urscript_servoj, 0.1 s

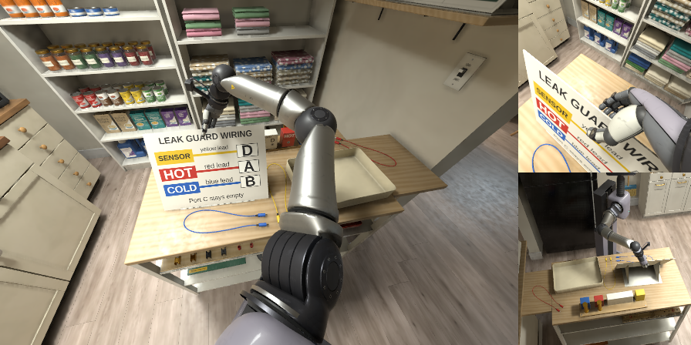R joints 139 71 45 74 114 72 -127, 523 -399 1104, 2 64 -77, 66 -58 -47, 36, tips 13 15 104, 18 63 105, 3 63 105, -10 64 102. Torso joints 802. Base. Head -58 49. Camera 91 -70 1472, 34 -56 -75, -85 -52 0
servoj([2.4259, 1.2383, 0.7774, 1.2838, 1.9889, 1.2533, -2.2111])
rq_move(142)
set_thumb([0.013, 0.015, 0.104])
set_index([0.018, 0.063, 0.105])
set_middle([0.003, 0.063, 0.105])
set_ring([-0.010, 0.064, 0.102])
set_torso([0.802])
set_base([0.000, 0.000, 0.0000])
set_head([-1.0197, 0.8522])

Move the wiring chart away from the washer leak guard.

servoj([2.4227, 1.2542, 0.7695, 1.3224, 1.9742, 1.2304, -2.1892])
rq_move(144)
set_base([0.000, 0.000, 0.0004])
